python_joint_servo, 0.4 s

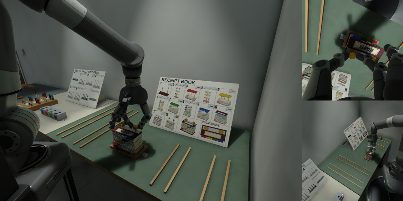R joints 61 2 4 125 -16 63 -154, 273 -320 133, 1 2 -100, 19 98 2, 19, tips 0 -23 175, 30 95 176, 0 19 177, -30 94 176. Torso joints 623. Base. Camera -286 -435 449, 93 7 -35, 7 -100 -3
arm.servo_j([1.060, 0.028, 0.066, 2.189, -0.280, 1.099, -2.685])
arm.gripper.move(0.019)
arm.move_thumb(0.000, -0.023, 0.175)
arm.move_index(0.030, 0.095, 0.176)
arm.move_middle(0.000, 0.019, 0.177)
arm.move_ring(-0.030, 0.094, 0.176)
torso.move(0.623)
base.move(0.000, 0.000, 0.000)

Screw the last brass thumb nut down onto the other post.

arm.servo_j([1.060, 0.031, 0.066, 2.193, -0.277, 1.090, -2.682])
arm.gripper.move(0.004)
arm.move_thumb(0.000, -0.017, 0.174)
arm.move_middle(0.000, 0.010, 0.174)
arm.move_ring(-0.030, 0.095, 0.176)
